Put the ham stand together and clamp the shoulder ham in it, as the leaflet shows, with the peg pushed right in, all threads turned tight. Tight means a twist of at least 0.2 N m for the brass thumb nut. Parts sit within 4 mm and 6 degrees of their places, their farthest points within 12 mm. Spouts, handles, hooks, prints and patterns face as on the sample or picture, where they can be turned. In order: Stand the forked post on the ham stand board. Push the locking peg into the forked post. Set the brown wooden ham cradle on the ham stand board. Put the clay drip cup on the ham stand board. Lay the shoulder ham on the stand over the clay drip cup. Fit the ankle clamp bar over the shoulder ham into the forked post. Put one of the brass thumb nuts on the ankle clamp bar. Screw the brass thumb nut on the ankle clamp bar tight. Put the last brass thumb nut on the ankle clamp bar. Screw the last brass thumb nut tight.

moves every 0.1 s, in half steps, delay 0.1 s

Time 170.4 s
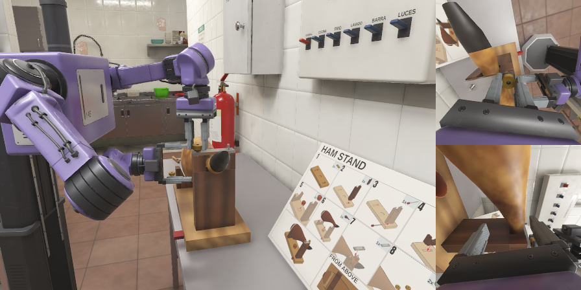C514 R479564450600501506500401516088e447549368 L485549433500600500402500521029e463497514

hold
hold
L501500498500500500500
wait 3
L503500499498478499510
L504500498499452497508
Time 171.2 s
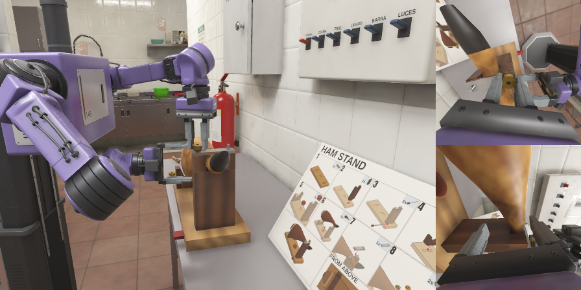C514 R479565450600501506500401516088e447549368 L485549433500600500403499523029e463497514

L504500498498412499500
L501500498500382500500
L500500500500362500500
L500500500500354500500
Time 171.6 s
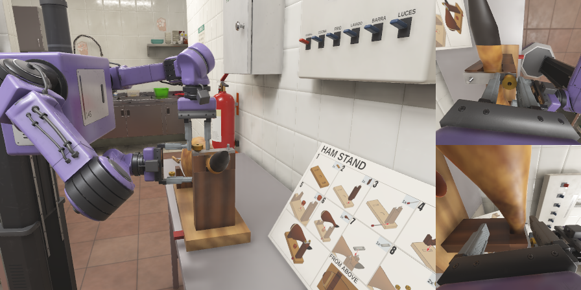C514 R479565450600501506500401516088e447549368 L486549433500600500401500486037e464498514

L500500500500350500500
L500500500498350499500e503534499
L500500500500350500500
L499500502500350500500
